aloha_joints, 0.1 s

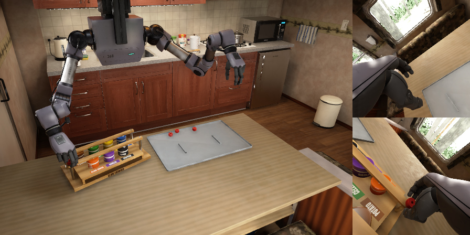R joints 16 25 96 39 -77 -21, 549 -376 961, 0 -2 -100, 91 42 -1, 32, tips 15 23 124, 23 70 126, 5 70 125, -11 40 66, -27 37 60. L joints 35 44 109 45 -101 14, 539 459 1214, 0 0 -100, -100 -1 0, 66, tips 15 -6 125, 24 -88 125, 5 -87 126, -11 -40 66, -27 -38 59. Torso joints 789. Base. Camera 1556 -330 1673, -80 37 -48, 42 91 1
[0.603, 0.773, 1.909, 0.783, -1.770, 0.242, 0.69, 0.015, -0.006, 0.125, 0.024, -0.088, 0.125, 0.005, -0.087, 0.126, -0.011, -0.040, 0.066, -0.027, -0.038, 0.059, 0.282, 0.441, 1.678, 0.674, -1.348, -0.371, 0.33, 0.015, 0.023, 0.124, 0.023, 0.070, 0.126, 0.005, 0.070, 0.125, -0.011, 0.040, 0.066, -0.027, 0.037, 0.060, 0.789, 0.000, 0.000, 0.000]

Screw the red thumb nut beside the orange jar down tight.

[0.605, 0.772, 1.908, 0.781, -1.772, 0.241, 0.69, 0.015, -0.006, 0.124, 0.025, -0.088, 0.125, 0.005, -0.088, 0.125, -0.012, -0.040, 0.065, -0.027, -0.038, 0.059, 0.412, 0.499, 1.494, 0.995, -1.503, -0.870, 0.33, 0.015, 0.023, 0.124, 0.023, 0.070, 0.126, 0.005, 0.070, 0.125, -0.011, 0.040, 0.066, -0.027, 0.037, 0.059, 0.789, 0.000, 0.000, 0.000]
